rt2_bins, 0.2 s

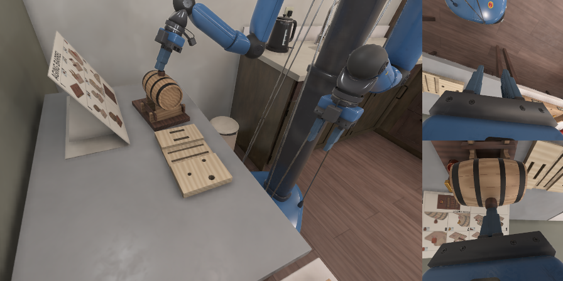R 506 -317 216, 48 6 -87, -17 99 -3, 0. L 279 225 157, 12 0 -99, -3 100 0, 40. Base. Camera 836 403 515, -51 -59 -63, -80 59 9

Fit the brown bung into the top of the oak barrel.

0 128 128 144 126 123 128 255 128 128 128 128 128 128 146 128 128 128
